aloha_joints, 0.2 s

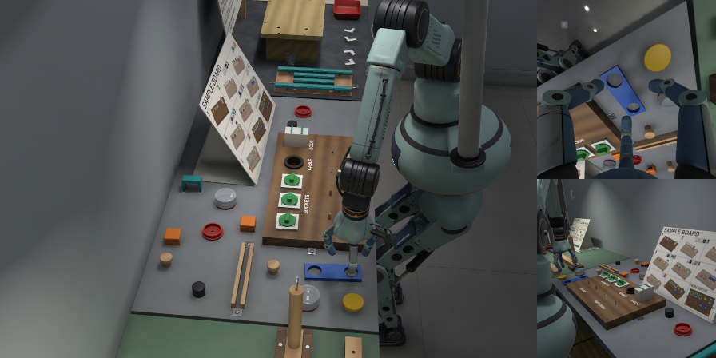R joints -67 43 94 -13 41 43, 185 502 838, 0 -1 -100, 83 56 0, 72, tips 0 -44 146, 38 22 147, -38 22 146. Torso joints 258. Base. Camera 266 1587 1982, 8 -76 -64, -99 -11 0
[-1.169, 0.755, 1.634, -0.224, 0.713, 0.744, 0.51, 0.000, -0.044, 0.146, 0.038, 0.022, 0.147, -0.038, 0.022, 0.146, 0.258, 0.000, 0.000, 0.000]

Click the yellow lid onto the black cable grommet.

[-1.217, 0.876, 1.447, -0.207, 0.773, 0.636, 0.51, 0.000, -0.044, 0.146, 0.039, 0.022, 0.146, -0.038, 0.022, 0.146, 0.258, 0.000, 0.000, 0.000]
